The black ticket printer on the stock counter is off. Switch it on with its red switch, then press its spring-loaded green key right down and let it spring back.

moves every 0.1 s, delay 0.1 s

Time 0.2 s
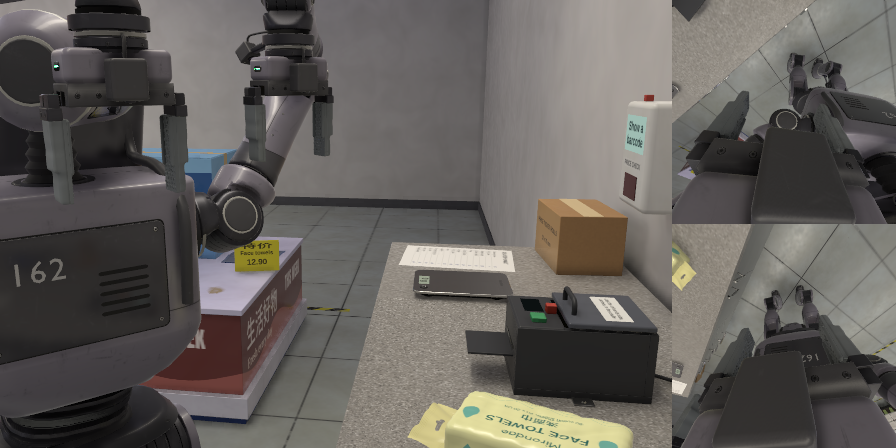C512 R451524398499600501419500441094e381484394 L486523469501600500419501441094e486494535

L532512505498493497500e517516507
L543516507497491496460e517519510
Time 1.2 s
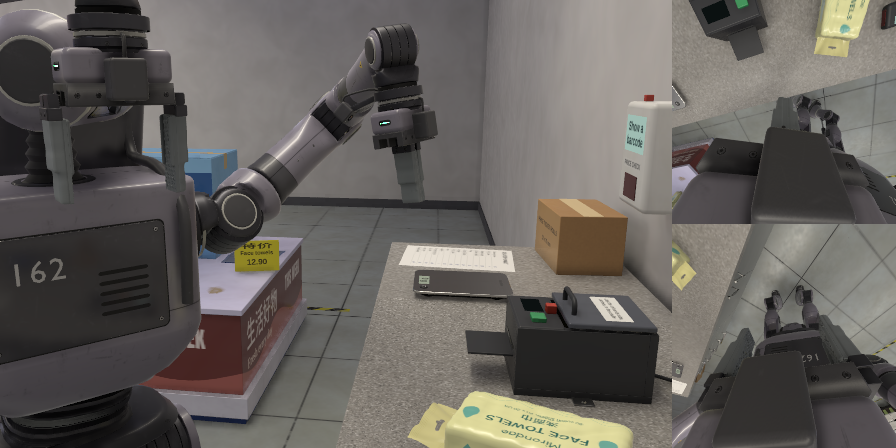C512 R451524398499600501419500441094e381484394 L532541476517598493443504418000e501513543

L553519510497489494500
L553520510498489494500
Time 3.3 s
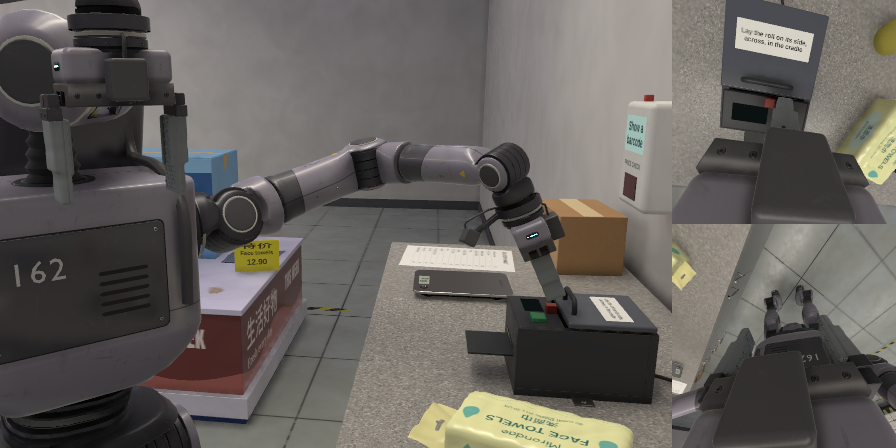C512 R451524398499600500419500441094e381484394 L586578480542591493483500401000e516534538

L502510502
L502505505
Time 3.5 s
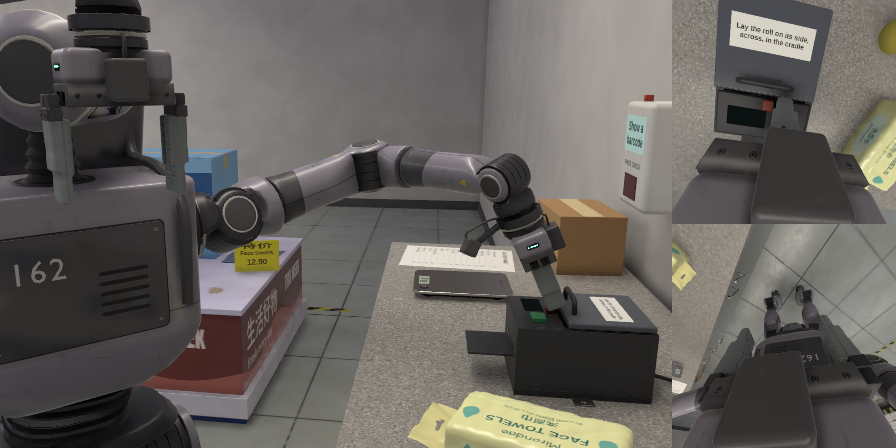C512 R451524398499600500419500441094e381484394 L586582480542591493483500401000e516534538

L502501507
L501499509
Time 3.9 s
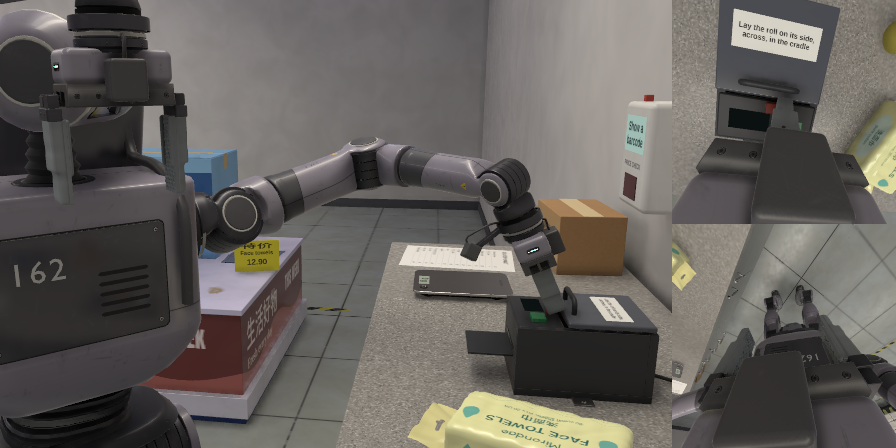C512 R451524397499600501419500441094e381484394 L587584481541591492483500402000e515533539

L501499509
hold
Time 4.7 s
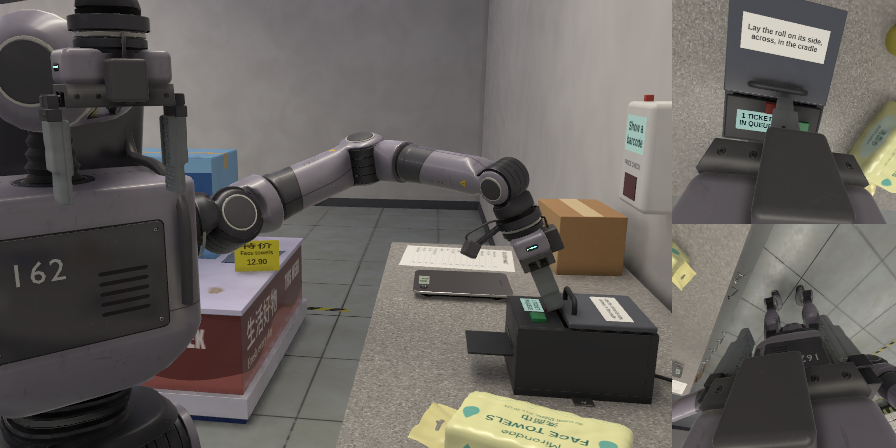C512 R451524397499600501419500441094e381484394 L587584484541591492483499402000e514531540

L489489489
L488493487
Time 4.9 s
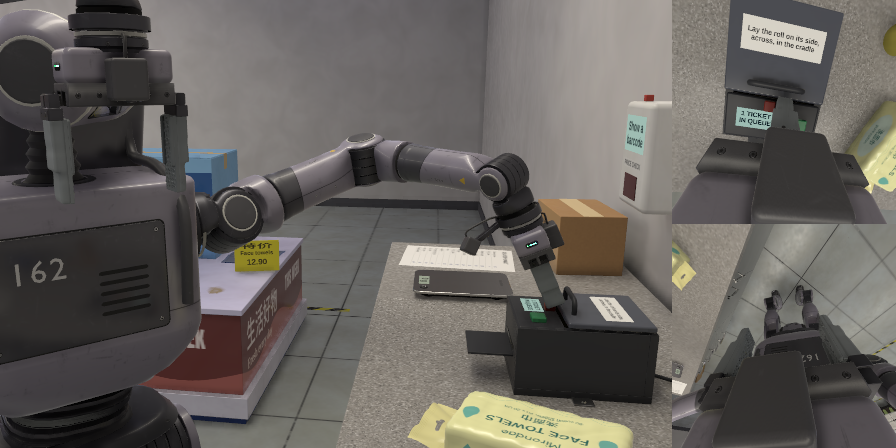C512 R451524398499600500419500441094e381484394 L586581483542591493483500401000e514531540

L488499487
L491505491
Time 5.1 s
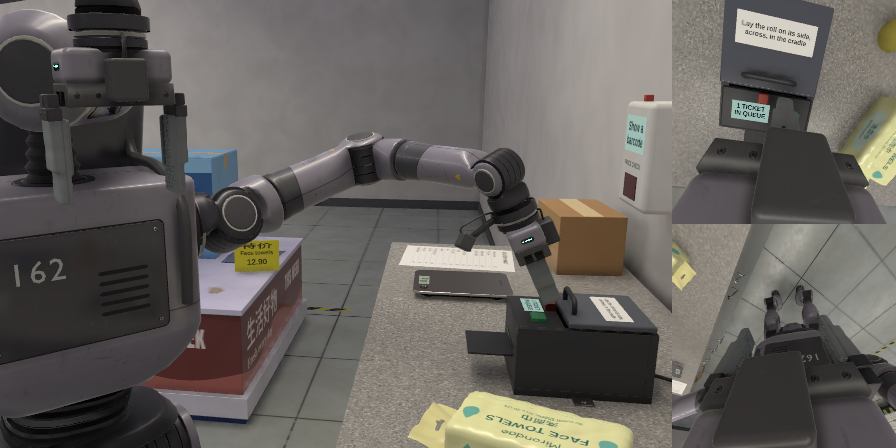C512 R451524397499600500419500441094e381484394 L584579480542591493483500401000e514531539

L494508496
L497509499
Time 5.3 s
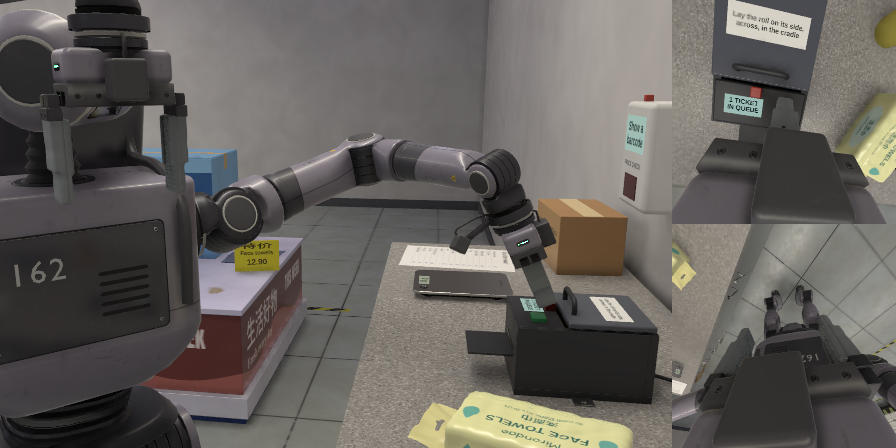C512 R451524398499600500419500441094e381484394 L582580478542591493483500401000e515531539

L499509500
L500509500
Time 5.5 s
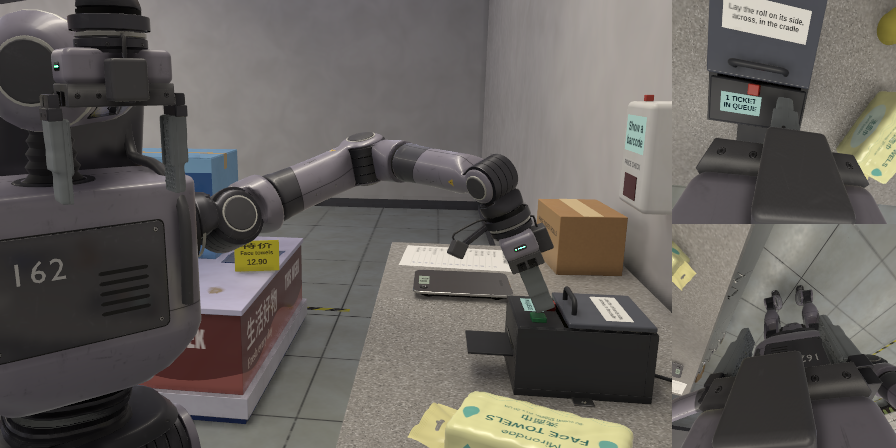C512 R451524398499600500419500441094e381484394 L581582478542591493483500401000e515531539

L500508500
L500507500
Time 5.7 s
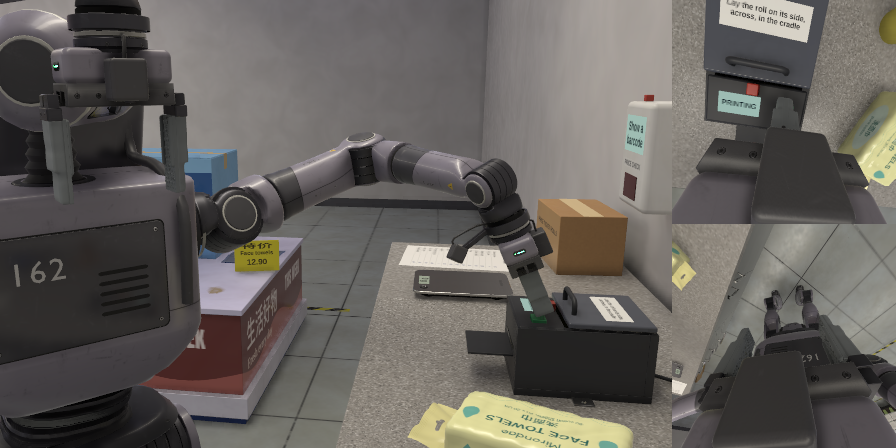C512 R451524398499600500419500441094e381484394 L581584478542591493483500401000e515531539

hold
hold
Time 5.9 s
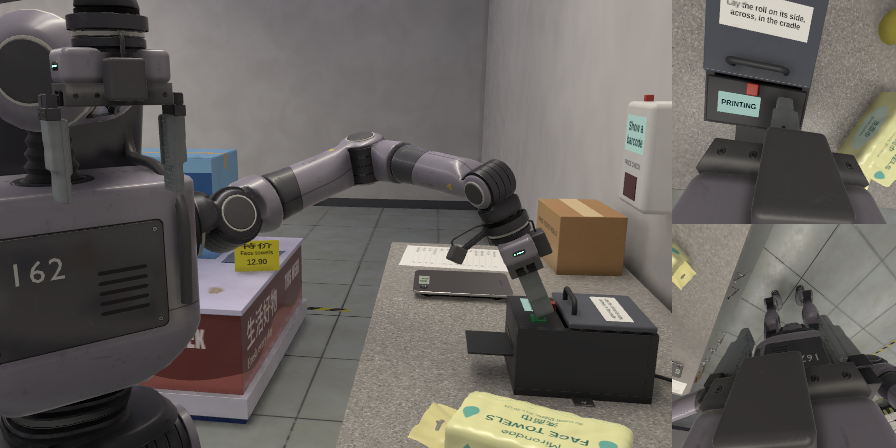C512 R451524398499600500419500441094e381484394 L581584478542590493483500401000e514531540

L500499500
L499489500500500501540
L495475500500500501540
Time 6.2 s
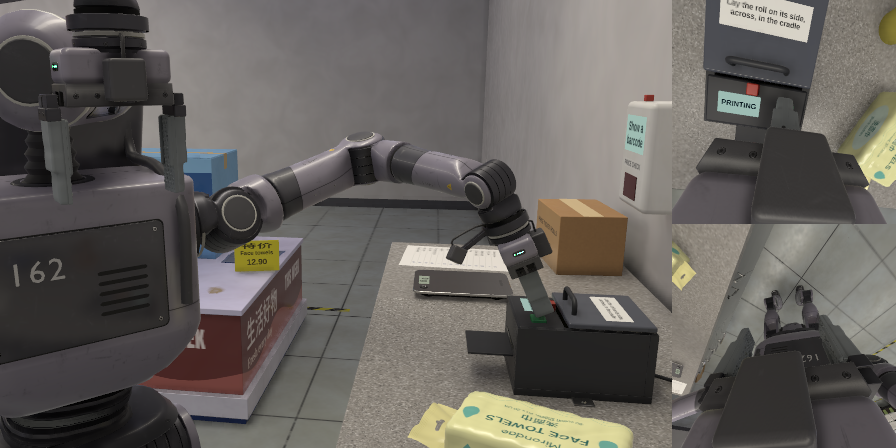C512 R451524398499600501419500441094e381484394 L581583478542590493483500401000e514531539

L490463500500500500540
L483458502500500500540
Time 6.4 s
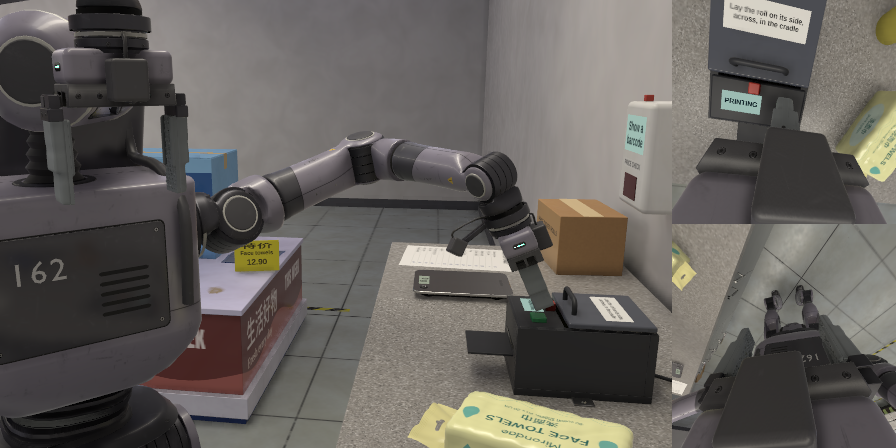C512 R451524397499600501419500441094e381484394 L580581478541591493483500401000e514530540

L478458503500500500540
L477464503500500500540
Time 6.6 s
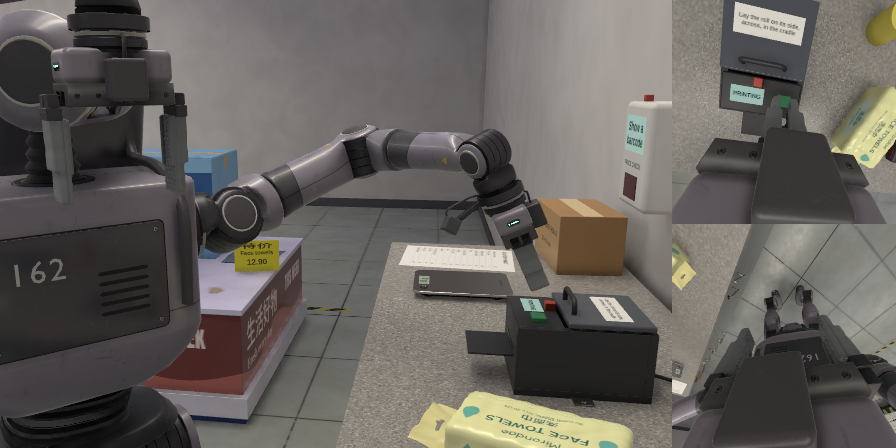C512 R451524397499600501419500441094e381484394 L577570478542591493483500401026e512527541

L480472502500500500540
L488485502500500500527
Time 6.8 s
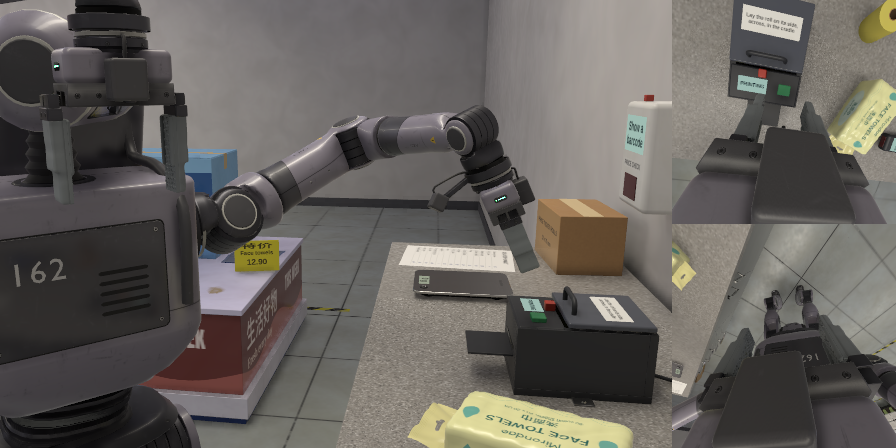C512 R451524398499600500419500441094e381484394 L572562479542591493483500401067e509523542

L495495501
hold
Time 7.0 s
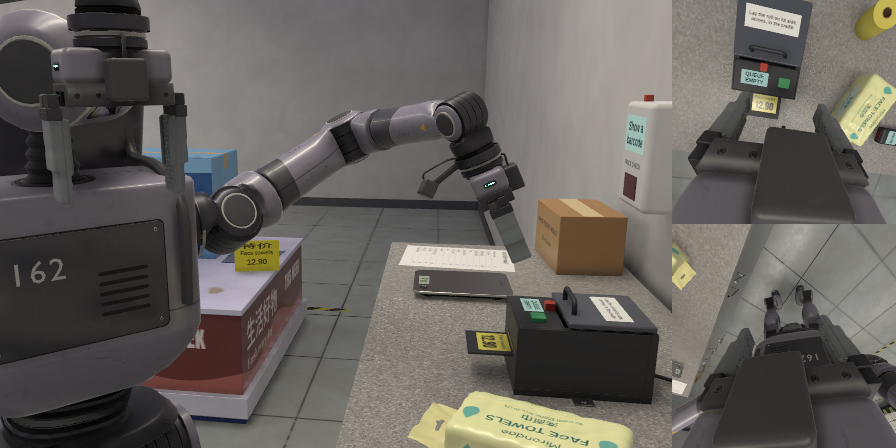C512 R451524398499600501419500441094e381484394 L569559480542590493483500401092e507522543

hold
hold
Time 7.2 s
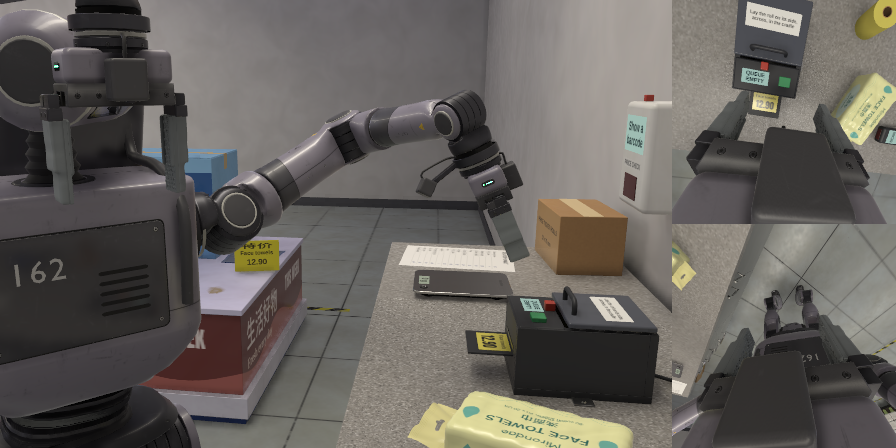C512 R451524398499600500419500441094e381484394 L569559480542591493483500401094e507522543

hold
hold
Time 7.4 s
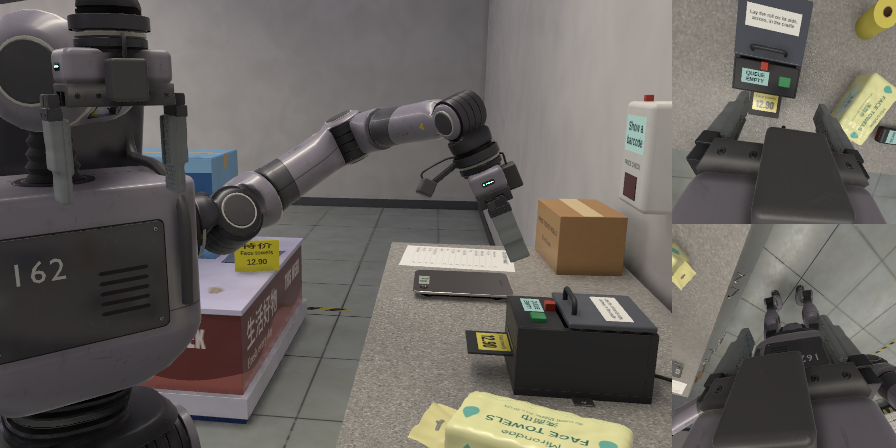C512 R451524398499600500419500441094e381484394 L569559480542591493483500401094e507522543

hold
hold
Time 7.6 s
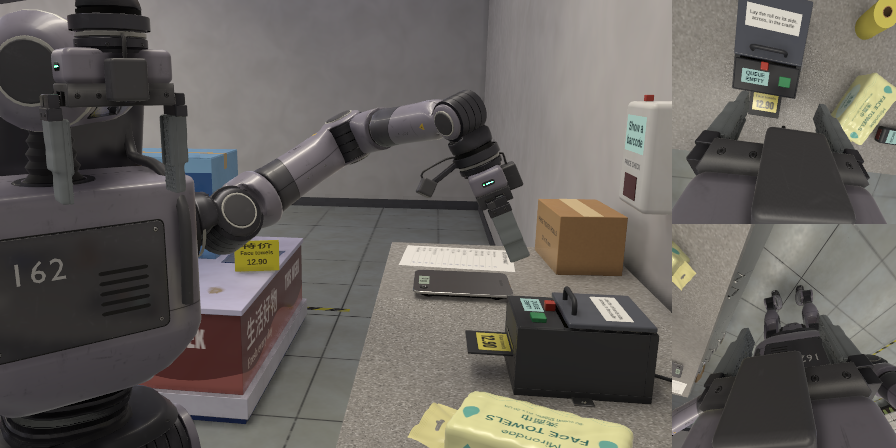C512 R451524398499600500419500441094e381484394 L569559480542591493483500401094e507522543

hold
hold
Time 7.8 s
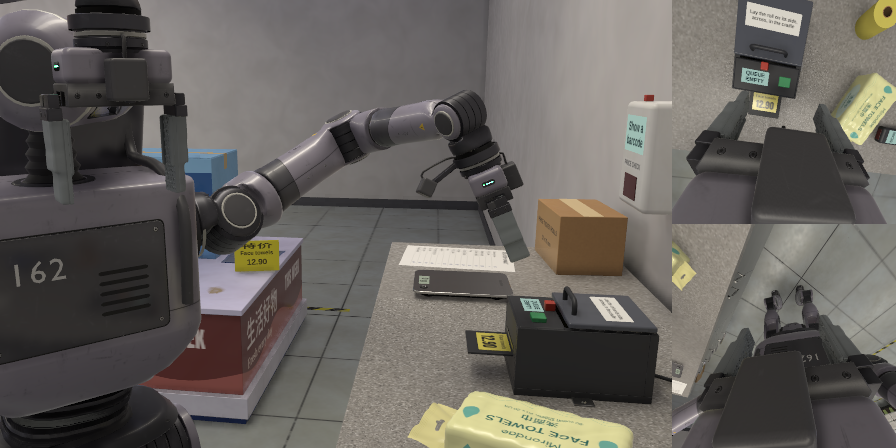C512 R451524398499600500419500441094e381484394 L569559480542591493483500401094e507522543

hold
hold
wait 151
done
